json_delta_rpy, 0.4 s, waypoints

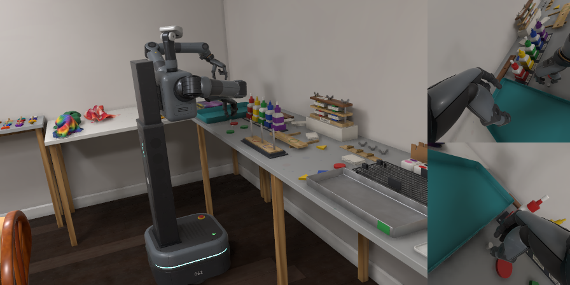R 456 248 52, 0 0 -100, 97 25 0, 21, tips 17 28 124, 25 65 125, 6 65 125, -13 40 67. L 477 422 269, 0 1 -100, -86 51 0, 39, tips 17 -9 124, 27 -84 125, 6 -44 75, -13 -40 66. Base. Camera -482 -2172 669, 30 91 -29, 93 -34 -10

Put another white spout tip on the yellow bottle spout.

{"right": {"position": {"x": 0.2, "y": 5.7, "z": -29.9}, "rotation": {"roll": 0.2, "pitch": -0.1, "yaw": 0.3}, "grip": 0.11, "thumb": {"thumb_x": 0.0, "thumb_y": 6.0, "thumb_z": 0.0}, "index": {"index_x": 0.0, "index_y": -5.0, "index_z": 0.0}, "middle": {"middle_x": 0.0, "middle_y": -6.0, "middle_z": 0.0}, "ring": {"ring_x": -0.2, "ring_y": -0.5, "ring_z": 0.3}}, "left": {"position": {"x": 0.6, "y": 0.1, "z": 0.1}, "rotation": {"roll": -0.2, "pitch": 0.3, "yaw": -0.2}, "grip": 0.40, "thumb": {"thumb_x": 0.1, "thumb_y": 0.2, "thumb_z": 0.0}, "index": {"index_x": -0.3, "index_y": -0.2, "index_z": 0.0}, "middle": {"middle_x": 0.0, "middle_y": 0.0, "middle_z": 0.1}, "ring": {"ring_x": -0.1, "ring_y": -0.1, "ring_z": 0.0}}, "base": {"forward": 0.1, "left": 0.0, "turn_left": 0.0}}
